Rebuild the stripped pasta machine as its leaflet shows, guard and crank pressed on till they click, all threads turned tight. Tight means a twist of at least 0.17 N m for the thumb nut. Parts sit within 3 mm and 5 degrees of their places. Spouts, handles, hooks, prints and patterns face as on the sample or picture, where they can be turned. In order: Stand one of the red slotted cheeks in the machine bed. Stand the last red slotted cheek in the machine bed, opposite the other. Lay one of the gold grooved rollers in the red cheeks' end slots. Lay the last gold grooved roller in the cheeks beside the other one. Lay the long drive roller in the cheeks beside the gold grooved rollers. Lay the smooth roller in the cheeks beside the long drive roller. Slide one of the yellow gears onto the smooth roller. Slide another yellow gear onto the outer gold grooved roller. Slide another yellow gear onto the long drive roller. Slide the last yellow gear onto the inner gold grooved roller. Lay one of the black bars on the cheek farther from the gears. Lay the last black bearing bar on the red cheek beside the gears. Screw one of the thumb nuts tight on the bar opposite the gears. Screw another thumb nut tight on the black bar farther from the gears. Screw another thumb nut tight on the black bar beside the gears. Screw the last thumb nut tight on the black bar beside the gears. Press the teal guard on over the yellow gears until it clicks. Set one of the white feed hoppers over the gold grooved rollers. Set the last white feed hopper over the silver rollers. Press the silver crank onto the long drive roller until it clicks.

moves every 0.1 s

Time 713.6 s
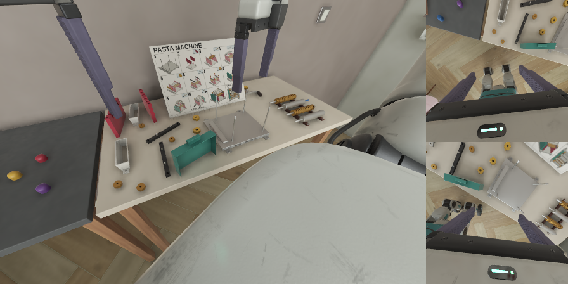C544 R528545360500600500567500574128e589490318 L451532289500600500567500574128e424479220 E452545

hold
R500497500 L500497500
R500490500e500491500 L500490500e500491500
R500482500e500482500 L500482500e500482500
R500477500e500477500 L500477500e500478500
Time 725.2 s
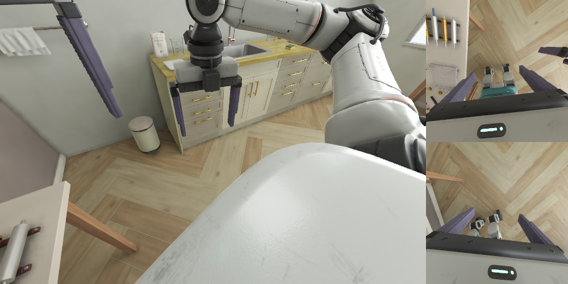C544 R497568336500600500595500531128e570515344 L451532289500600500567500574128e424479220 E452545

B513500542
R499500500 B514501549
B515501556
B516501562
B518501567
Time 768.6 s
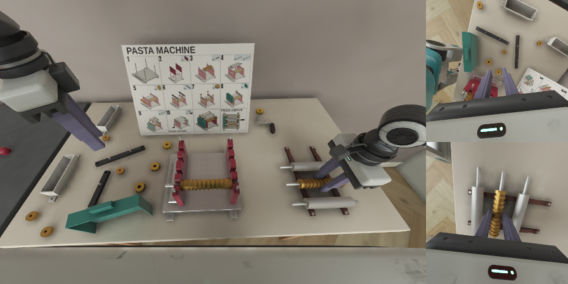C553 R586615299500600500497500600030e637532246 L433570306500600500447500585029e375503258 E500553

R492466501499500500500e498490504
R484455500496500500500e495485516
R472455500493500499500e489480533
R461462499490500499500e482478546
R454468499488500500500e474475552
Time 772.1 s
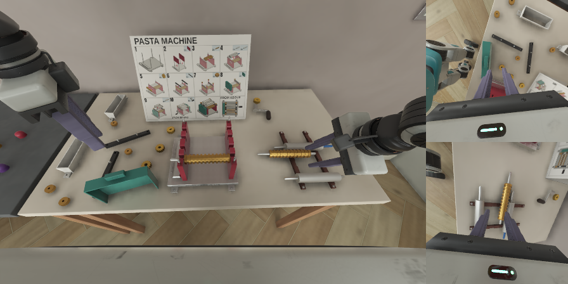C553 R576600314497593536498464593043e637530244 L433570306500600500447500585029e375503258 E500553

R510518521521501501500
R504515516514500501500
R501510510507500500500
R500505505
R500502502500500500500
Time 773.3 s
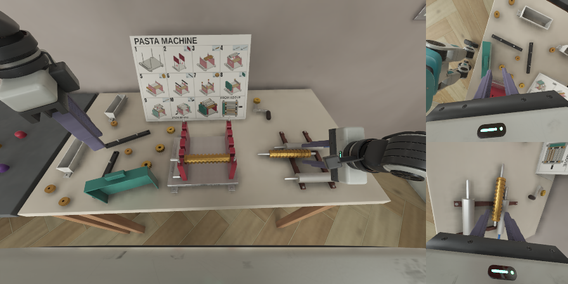C553 R579608322496583555499445583043e638534238 L433570306500600500447500585029e375503258 E500553

R500516510
R499517511
R499513509
R500509506
R500504503
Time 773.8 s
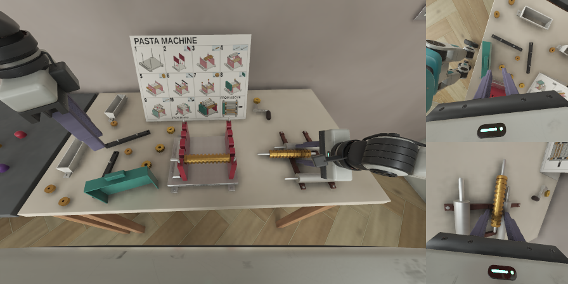C553 R579615327496583555499445583043e637534245 L433570306500600500447500585029e375503258 E500553

hold
hold
R500500500500500499460
R500500500500500499460
R499500500500500500460
R499500500500500500465
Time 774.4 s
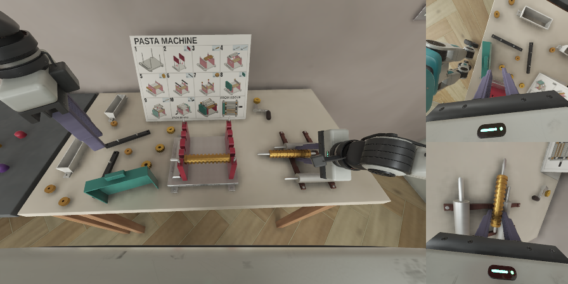C553 R579615327496583555499445583030e637534246 L433570306500600500447500585029e375503258 E500553

hold
R500500500
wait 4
R500493500
R500483500
R498468501498500501500
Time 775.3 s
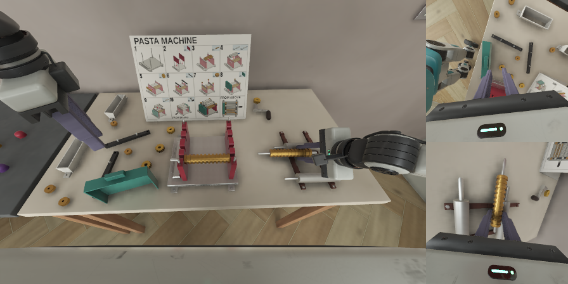C553 R578612327497584554498445584030e637534245 L433570306500600500447500585029e375503258 E500553

R495456499495500502500
R488453498489500503500e497483511
R480455496483500504500e491475529
R469461497480500504500
R460467496479500504500
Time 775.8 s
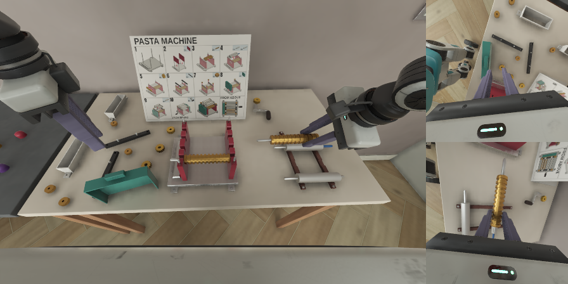C553 R570590325492595532500468595030e633524256 L433570306500600500447500585029e375503258 E500553

R455472495479500504500
R452477495479500504500
R450481495479500504500e460481547
R449484496479500504500e457486544
R449488496479500503500e454493541
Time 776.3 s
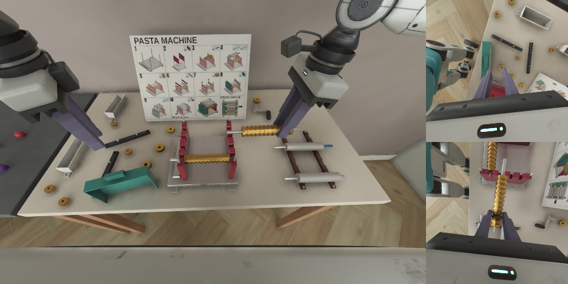C553 R544579323486599491501510600030e613512283 L433570306500600500447500585029e375503258 E500553

R449492495479500503500e451500538
R448495495479500503500e448507535
R448498496479500503500e445513532
R450504496479500503500e443519528
R454510497480500502500e441525523
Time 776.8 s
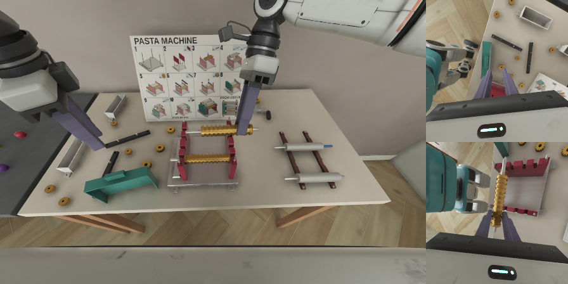C553 R516577320483586451499549587030e583517302 L433570306500600500447500585029e375503258 E500553

R464518498484500502500e453527514
R476523498490500501500e467526508
R489521499495500501500e482517504
R496514501
R500506501
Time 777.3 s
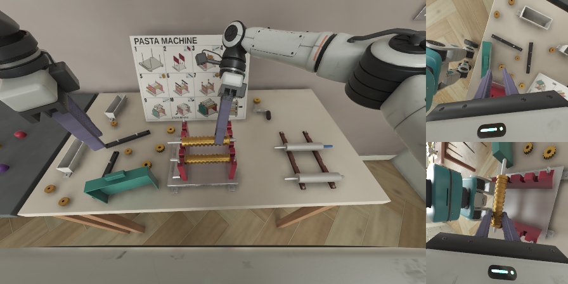C553 R504588319482575436497564577030e566528306 L433570306500600500447500585029e375503258 E500553

R500501500
hold
hold
hold
R501503501499500501500
R502507501
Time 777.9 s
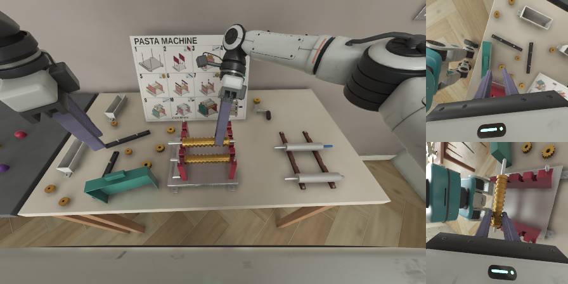C553 R505590319482575436497564576030e566529306 L433570306500600500447500585029e375503258 E500553

R502511500
R501512500
R500513500500500501500
R500513500
R500512501
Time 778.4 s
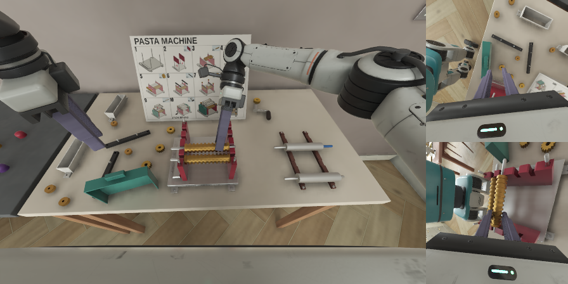C553 R505597319482575436497564576030e566533306 L433570306500600500447500585029e375503258 E500553

R500510501
hold
hold
hold
R500501500501500500510
R500501500501500500507
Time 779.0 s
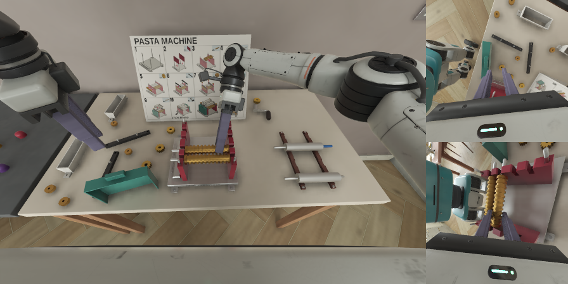C553 R505599319482575436498564577030e566535306 L433570306500600500447500585029e375503258 E500553

hold
R500501500500500501500
hold
R500500500
hold
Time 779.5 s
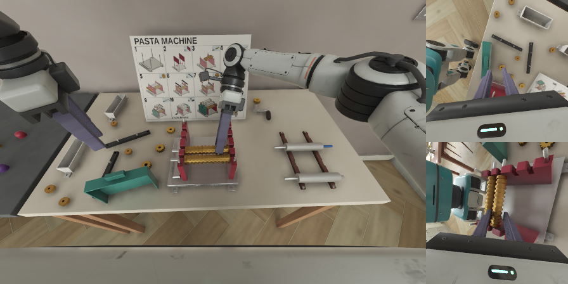C553 R505599319481575436497564577037e566535306 L433570306500600500447500585029e375503258 E500553

hold
hold
hold
R501495504
R503487510500500500511
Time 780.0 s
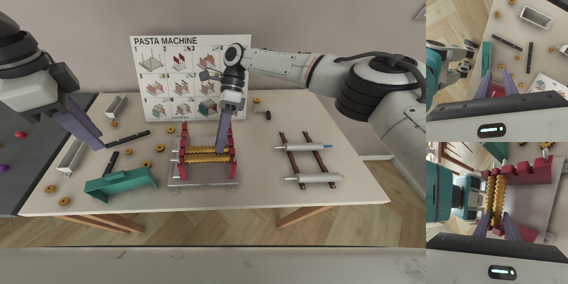C553 R505598320481575436497564577037e566535306 L433570306500600500447500585029e375503258 E500553

R505475516501500500500
R509466520502500499500e489480500
R520466521506500498500
R531471519509499498500
R542486513511499498500
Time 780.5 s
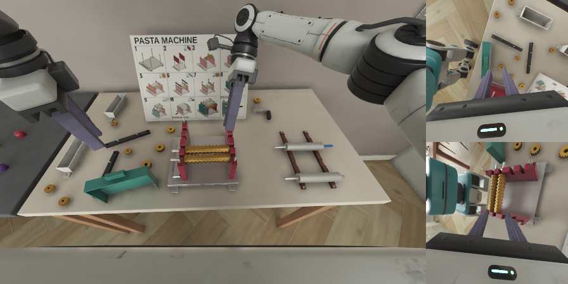C553 R514582330483580443498558582048e567524306 L433570306500600500447500585029e375503258 E500553

R548501507512499497500e549483490
R551510504512499497500e551486486
R551512503512499497500
R551513502512499497500
R551512503512499496500
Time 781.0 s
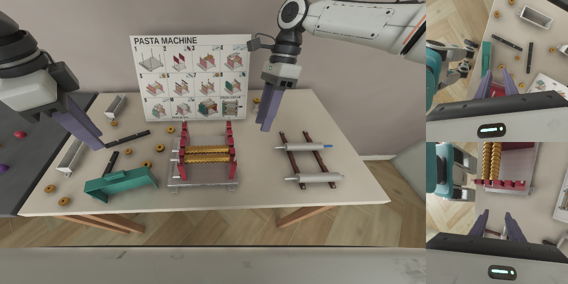C553 R541586333488592463499537593048e594518298 L433570306500600500447500585029e375503258 E500553

R551512503512499496500e539496477
R550512503512498497500e537495474
R550511503512498497500
R551512503512499496500
R550514503512499496500
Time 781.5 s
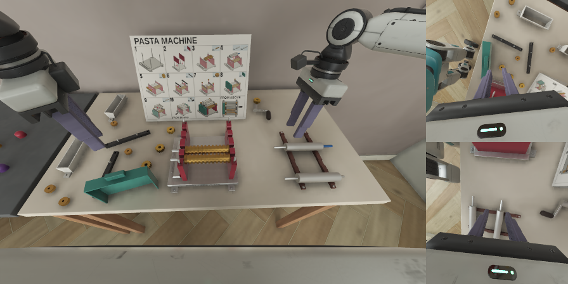C553 R566592334494598483498517599048e615518283 L433570306500600500447500585029e375503258 E500553

R547518503511499496500
R536523502508499497500
R523526502506499498500e511508487
R512522502e505505494
R504515501e502504498
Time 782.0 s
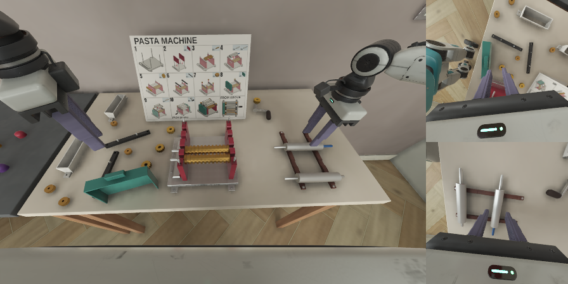C553 R586604335499600499497501600048e624523273 L433570306500600500447500585029e375503258 E500553

R501508499e501502499
hold
hold
hold
hold
R499507500501501500500
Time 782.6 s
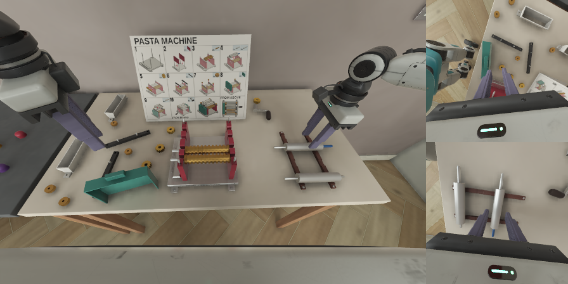C553 R586607335500600499497501600048e624524273 L433570306500600500447500585029e375503258 E500553

R499514500
R500519499
R500519500
R500516500
R499511500
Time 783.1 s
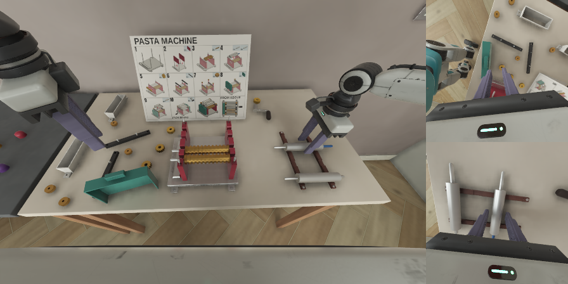C553 R586616335500600500498500600048e624527274 L433570306500600500447500585029e375503258 E500553

R500506500
hold
hold
R500500500500500500460
R499500500500500500460
R499500500500500500460
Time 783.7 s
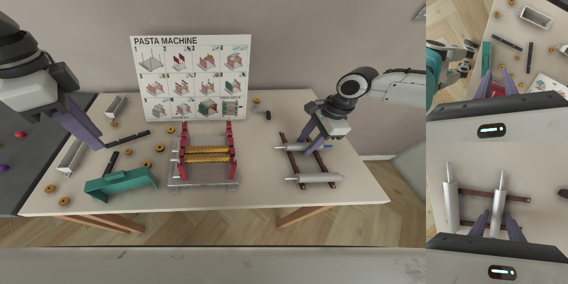C553 R586617335500600500498500600046e624528274 L433570306500600500447500585029e375503258 E500553

R500499500500500500460
R500499500500500500470
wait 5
R500499501
hold
hold
R500490501
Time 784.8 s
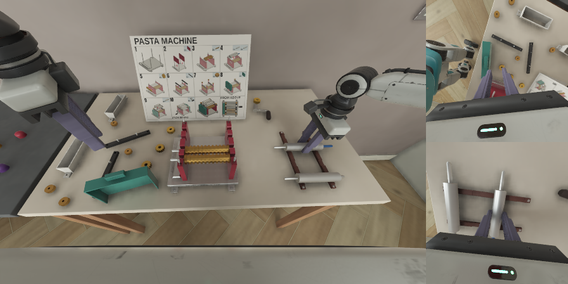C553 R586617335500600500498500600030e624528274 L433570306500600500447500585029e375503258 E500553

R499479501
R492464500499500500500e499485499
R484453498498500500500e494482505
R471453498496500499500e487481513
R461461497495500499500e480483521
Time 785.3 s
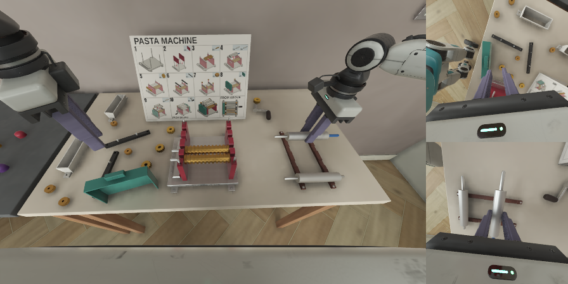C553 R581601335500600498498502600030e621521276 L433570306500600500447500585029e375503258 E500553

R454468497494500500500e474483525
R451472497494500500500e470484526
R450475496494500500500e467487526
R448477496494500500500e465489525
R448480497494500500500e461489524
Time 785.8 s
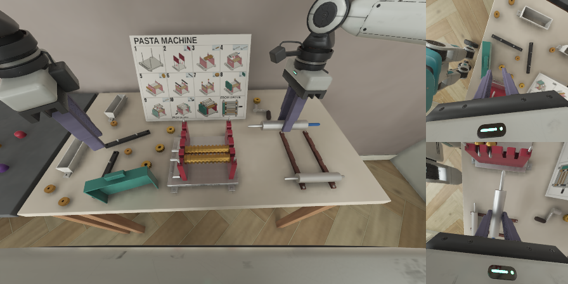C553 R552585333501599485498515599030e605513290 L433570306500600500447500585029e375503258 E500553

R447482497493499501500e458492523
R446485496494499501500e457496521
R446488496494500500500e454498519
R446491496494500500500e451501517
R445495497494500500500e447503514
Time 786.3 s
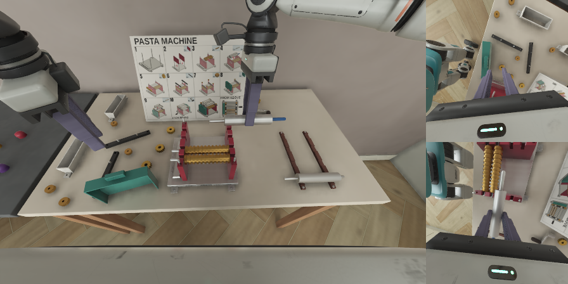C553 R523578331501596472497528596030e580511301 L433570306500600500447500585029e375503258 E500553

R445499497494500500500e446506510
R447504497494500500500e445512507
R456513497496500501500e455516505
R467521498497500501500e466517502
R482520500e481514501
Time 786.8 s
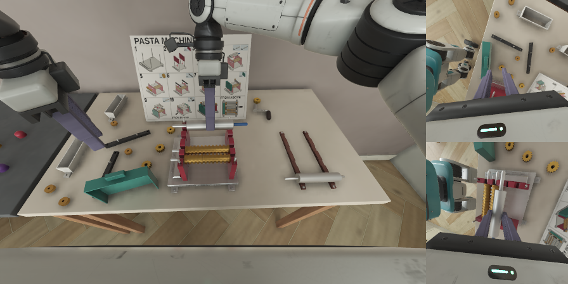C553 R497584329501593463497537593030e553518305 L433570306500600500447500585029e375503258 E500553

R494515500e493508501
R500507500500500500500
hold
hold
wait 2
R500502499
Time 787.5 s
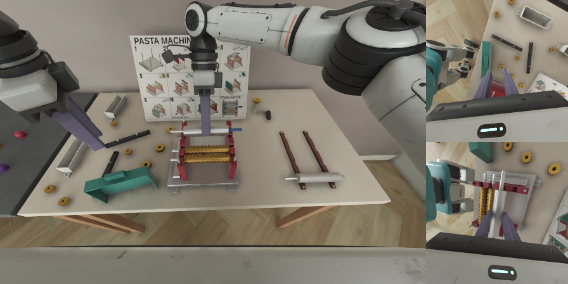C553 R496588329501593463497537593030e551520305 L433570306500600500447500585029e375503258 E500553

R501507499
R501510499
R501511500
R500513500
R500513500
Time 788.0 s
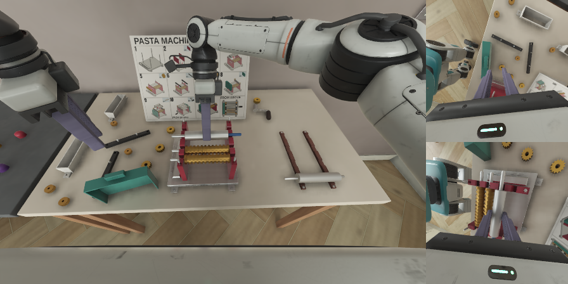C553 R496595329501593463497537593030e552524305 L433570306500600500447500585029e375503258 E500553

R500511500
R500509500
R500504500
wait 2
R500500499500500499510
R500500500500500499507
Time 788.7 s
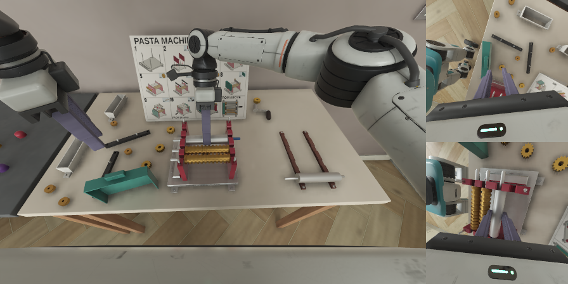C553 R496599329501593463497537593030e552526306 L433570306500600500447500585029e375503258 E500553

hold
hold
R500500498
hold
hold
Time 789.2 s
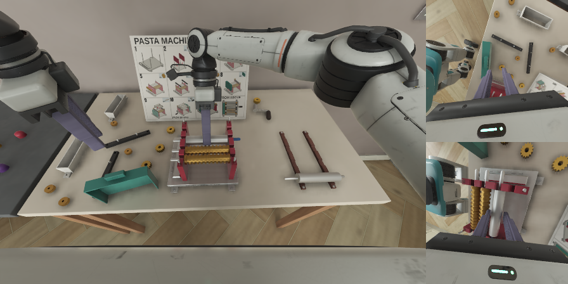C553 R496599329502593463497537593036e551526306 L433570306500600500447500585029e375503258 E500553

hold
R500495501
R500488503
R499477507
R499467510e489484496
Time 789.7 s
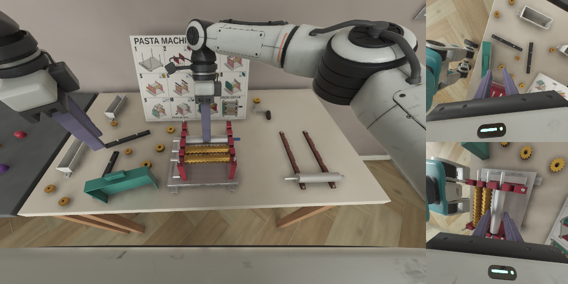C553 R496594331502593463497537593037e549525305 L433570306500600500447500585029e375503258 E500553

R500459510e487480495
R500457507e488482494
R500462502e492484495
R500470498e497486496
R500480497e499490497
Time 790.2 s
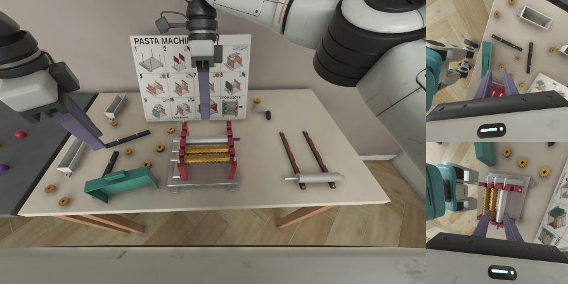C553 R495573333502593463497537593037e545515303 L433570306500600500447500585029e375503258 E500553

R500487498
R500494499
hold
hold
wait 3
R500501500
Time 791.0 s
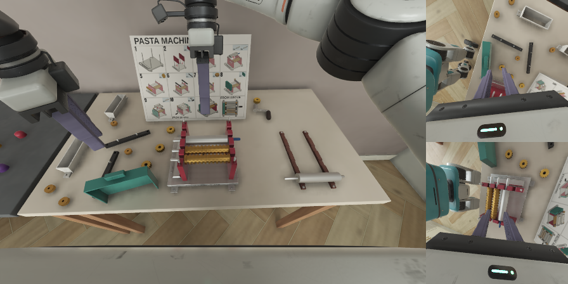C553 R495570333502593463497537593037e544513302 L433570306500600500447500585029e375503258 E500553

hold
hold
hold
B501500497
B502500487
B504500473
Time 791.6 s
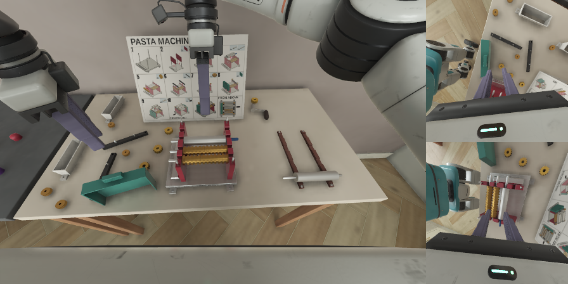C553 R496570333502593463497537593037e544513303 L433570306500600500447500585029e375503257 E500553

R502500501 L501500501 B506500459
B508500448
L501500501 B509499439
R501500500 B510499432
B510499428
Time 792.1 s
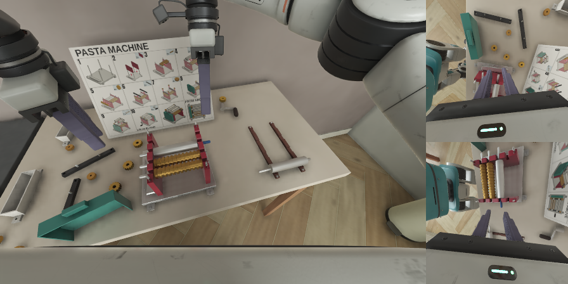C553 R496570333502593463497537593037e542513303 L433570306500600500447500585029e374502254 E500553

L501500500 B511499427
B511500429
B510500434
B508499441
B507499450
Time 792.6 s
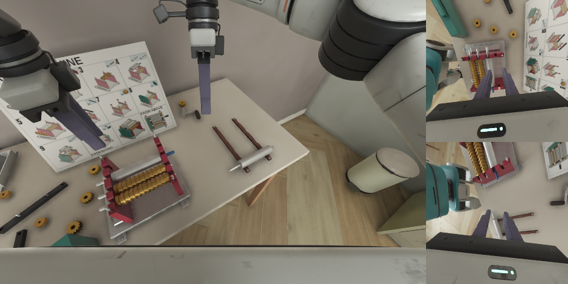C553 R496570333501593463497537593037e543513303 L433570306500600500447500585029e374502256 E500553

R500500499 B505500462
B503500476
R498500499 L498500499 B501500490
hold
R499500500 L499500499
